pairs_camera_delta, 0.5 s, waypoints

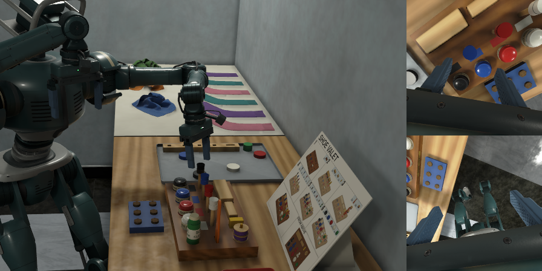R -318 -68 1309, -5 92 39, -75 22 -63, 110. L -13 75 1595, 9 95 29, -59 28 -76, 69. Base. Camera 859, 5 -92 -39

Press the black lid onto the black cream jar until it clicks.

R: position x=+0 y=+0 z=+0 | L: position x=+5 y=-38 z=+161 rotation rx=+2.5 ry=-0.7 rz=+3.3 | base forward=+0 left=+0 turn_left=+0.0
